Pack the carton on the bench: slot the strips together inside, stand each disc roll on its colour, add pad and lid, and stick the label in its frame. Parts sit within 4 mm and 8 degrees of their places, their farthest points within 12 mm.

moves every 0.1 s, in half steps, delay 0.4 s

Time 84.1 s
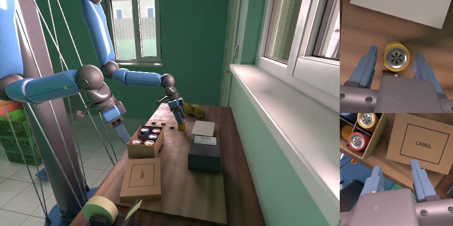C523 R463579389530594516548500412046e368534397 L519604474534594493480500402060e422536495

hold
hold
hold
hold
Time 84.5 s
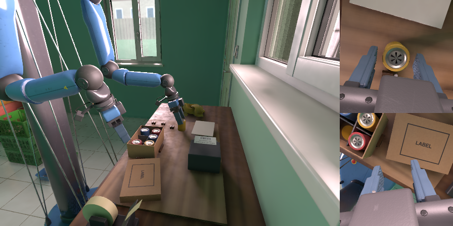C523 R463579389530594516548500412046e368534397 L519604474534594493480500402056e422536495

hold
L500492500
L500484500
L496470498
L492458494
L479450482
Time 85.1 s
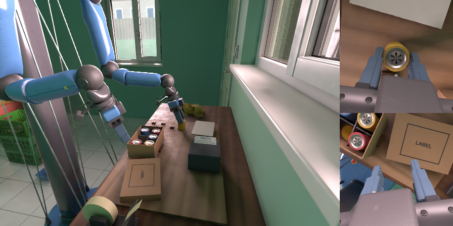C523 R463579389530594516548500412046e368534397 L519604474534594493480500402042e422536495

L465448470
L451448457
L441450449
L435454444
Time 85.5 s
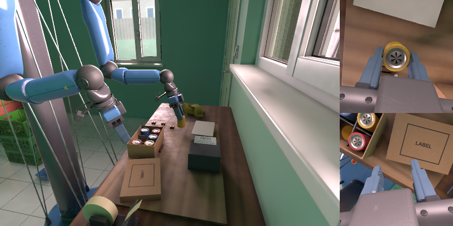C523 R463579389530594516548500412046e368534397 L518597473534594493480500402042e421536496

L434460441
L432470440
L429482437
L425494435
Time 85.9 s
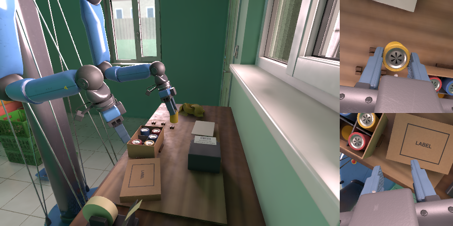C523 R463579389530594516548500412046e368534397 L508587465534594493480500402042e414536497

L424500433
L424504433
L427506436500498500500
L439510445
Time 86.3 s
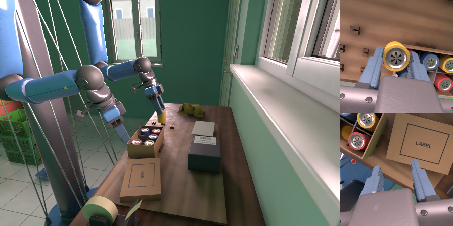C523 R463579389530594516548500412046e368534397 L491580450534594493480500402042e408536500

L453512458499500502500
L472512475
L486512487
hold
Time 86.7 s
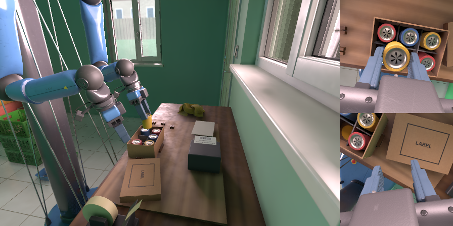C523 R463579389530594516548500412046e368534397 L477581438534594494481501402042e407536503

hold
L500500500
hold
hold
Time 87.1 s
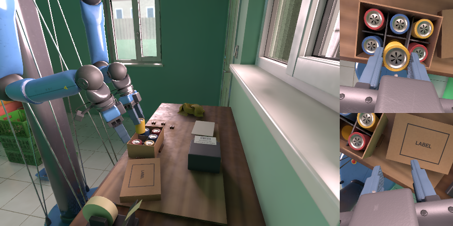C523 R463579389530594516548500412046e368534397 L469584431533594494481500402042e408536503

hold
L501508498
L501522498
L501540498
L501552498
L500554500
